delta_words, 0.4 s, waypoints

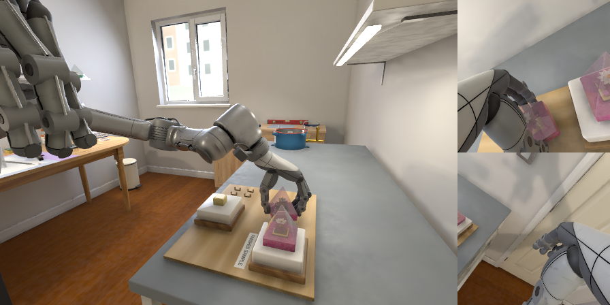R -171 25 184, 0 100 0, 91 0 -42, 104, tips 9 -10 133, 25 112 135, 7 113 135, -11 113 131. L 123 279 481, 0 100 1, -100 0 3, 53, tips 13 -14 134, 25 -84 135, 6 -84 135, -12 -84 131. Camera 328, -1 27 96, 100 3 0

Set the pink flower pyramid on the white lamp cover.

R right 0 tipaway 0 L left 60 up 43 away 14 cw 8 close 15t501485498i499508499m500505499r500503499
